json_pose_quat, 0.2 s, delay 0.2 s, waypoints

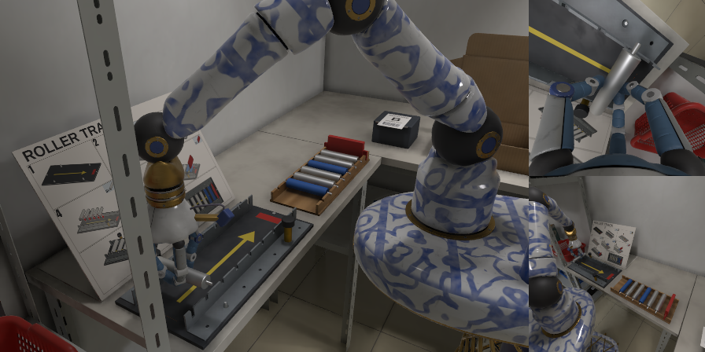R 506 266 71, 0 1 -100, 24 97 0, 13, tips 0 -27 146, 5 7 146, -5 7 147. Base. Camera 186 778 562, 26 -85 -46, -96 -29 -2
{"arm": {"position": [0.506, 0.266, 0.071], "rotation": [0.000, -0.122, -0.992, -0.002], "gripper": 0.013, "thumb": [0.000, -0.027, 0.146], "index": [0.005, 0.007, 0.146], "middle": [-0.005, 0.007, 0.147]}, "base": [0.000, 0.000, 0.000]}

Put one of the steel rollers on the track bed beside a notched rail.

{"arm": {"position": [0.510, 0.268, 0.064], "rotation": [-0.031, -0.129, -0.991, 0.002], "gripper": 0.019, "thumb": [0.000, -0.003, 0.135], "index": [-0.021, -0.012, 0.123], "middle": [0.023, -0.013, 0.122]}}
